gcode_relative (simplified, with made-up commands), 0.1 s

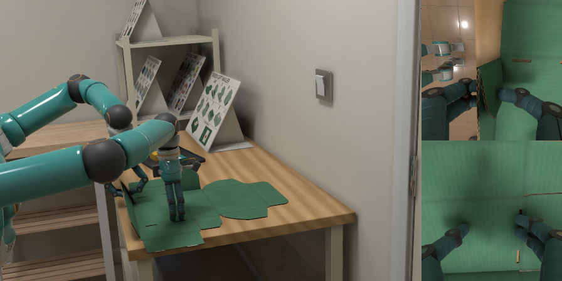R 575 -55 18, 1 -1 -100, 0 -100 1, 70, tips 0 -44 144, 12 43 145, -12 43 145. L 459 78 29, -1 -1 -100, 100 -2 -1, 12, tips 0 17 128, 12 -12 129, -12 -12 129. Base. Camera 389 -1341 539, 22 94 -25, 97 -24 -6

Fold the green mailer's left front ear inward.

T1 G91 G1 X0.0 Y0.0 Z0.0 A0.0 B0.0 C0.0 S68.1
T2 G91 G1 X0.0 Y0.0 Z0.0 A0.0 B0.0 C0.0 S5.8
